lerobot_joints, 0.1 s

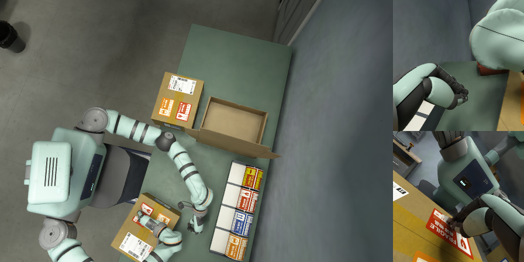R joints 102 55 -106 97 -47 108 30, 331 -125 142, -50 15 -85, -77 37 52, 0, tips 13 38 103, 18 45 106, 4 47 106. L joints 79 15 -37 60 109 -78 24, 556 -124 170, -37 -40 -83, -60 79 -12, 0, tips 12 -33 103, 18 -40 105, 3 -40 105. Torso joints 232. Base. Camera 543 84 1270, -5 20 -98, 97 23 -1
{"right_j1.pos": 102.2, "right_j2.pos": 55.0, "right_j3.pos": -105.8, "right_j4.pos": 97.3, "right_j5.pos": -47.2, "right_j6.pos": 107.6, "right_j7.pos": 30.1, "right_grip.pos": 0, "right_thumb_x.pos": 13.4, "right_thumb_y.pos": 37.9, "right_thumb_z.pos": 102.7, "right_index_x.pos": 18.0, "right_index_y.pos": 44.7, "right_index_z.pos": 106.2, "right_middle_x.pos": 3.6, "right_middle_y.pos": 46.8, "right_middle_z.pos": 106.4, "left_j1.pos": 79.1, "left_j2.pos": 14.8, "left_j3.pos": -37.2, "left_j4.pos": 60.4, "left_j5.pos": 109.2, "left_j6.pos": -77.8, "left_j7.pos": 23.7, "left_grip.pos": 0, "left_thumb_x.pos": 11.6, "left_thumb_y.pos": -32.8, "left_thumb_z.pos": 103.3, "left_index_x.pos": 18.2, "left_index_y.pos": -39.8, "left_index_z.pos": 104.7, "left_middle_x.pos": 3.4, "left_middle_y.pos": -40.4, "left_middle_z.pos": 104.6, "t1.pos": 232.3, "forward.pos": 0.0, "left.pos": 0.0, "turn_left.pos": 0.0}

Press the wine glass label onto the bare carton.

{"right_j1.pos": 102.7, "right_j2.pos": 55.5, "right_j3.pos": -105.6, "right_j4.pos": 97.9, "right_j5.pos": -47.1, "right_j6.pos": 107.6, "right_j7.pos": 30.7, "right_grip.pos": 0, "right_thumb_x.pos": 16.6, "right_thumb_y.pos": 50.1, "right_thumb_z.pos": 97.1, "right_index_x.pos": 17.2, "right_index_y.pos": 35.9, "right_index_z.pos": 102.7, "right_middle_x.pos": 3.8, "right_middle_y.pos": 42.2, "right_middle_z.pos": 104.4, "left_j1.pos": 79.1, "left_j2.pos": 14.9, "left_j3.pos": -37.2, "left_j4.pos": 60.6, "left_j5.pos": 109.2, "left_j6.pos": -77.8, "left_j7.pos": 23.8, "left_grip.pos": 0, "left_thumb_x.pos": 11.7, "left_thumb_y.pos": -34.9, "left_thumb_z.pos": 102.7, "left_index_x.pos": 18.2, "left_index_y.pos": -40.8, "left_index_z.pos": 104.7, "left_middle_x.pos": 3.4, "left_middle_y.pos": -41.1, "left_middle_z.pos": 104.7, "t1.pos": 232.2, "forward.pos": -0.1, "left.pos": -0.1, "turn_left.pos": 0.0}
